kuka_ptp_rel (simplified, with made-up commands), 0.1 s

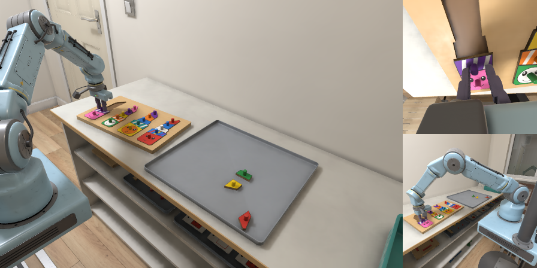R joints -54 61 -21 76 11 55 1, 523 418 45, 0 0 -100, 16 -99 0, 26. Torso joints 519. Base. Camera -6 -645 637, 64 54 -55, 66 -75 4

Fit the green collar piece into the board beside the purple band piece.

PTP_REL {A1 1.06, A2 -2.00, A3 0.15, A4 2.65, A5 -0.14, A6 -0.84, A7 -1.31}
